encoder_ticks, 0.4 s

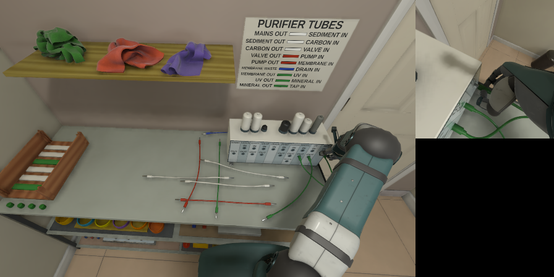R joints 39 62 73 22 63, 618 -397 928, 38 38 -84, 0 -91 -41, 1, tips 18 36 105, 18 60 108, 6 45 62. Torso joints 759. Base. Head 2 48. Camera 18 175 1710, 67 2 -74, 4 -100 0
2486,2753,2880,2295,2765,1,18,36,105,18,60,108,6,45,62,759,0,0,2048,2071,2595

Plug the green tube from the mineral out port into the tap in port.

2489,2752,2875,2303,2763,8,18,31,106,17,64,107,6,45,62,759,0,0,2048,2071,2595
